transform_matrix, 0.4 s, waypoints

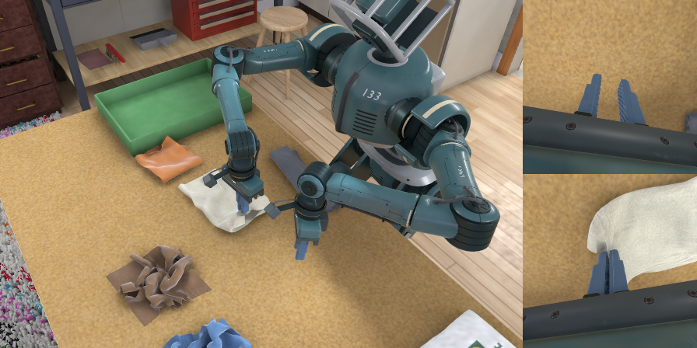R 469 27 67, -1 1 -100, 17 -99 -1, 2. L 434 233 97, 13 2 -99, -50 -86 -9, 24. Base. Camera 871 787 999, -37 -62 -69, -86 51 1
right matrix: 0.986 0.166 -0.005 0.469 0.166 -0.986 0.007 0.027 -0.004 -0.008 -1.000 0.067; gripper: 0.002
left matrix: 0.857 -0.499 0.132 0.434 -0.506 -0.862 0.024 0.233 0.102 -0.087 -0.991 0.097; gripper: 0.024
base: 0.000 0.000 0.000

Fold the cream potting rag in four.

right matrix: 0.986 0.159 -0.052 0.473 0.167 -0.945 0.282 0.003 -0.004 -0.287 -0.958 0.086; gripper: 0.004
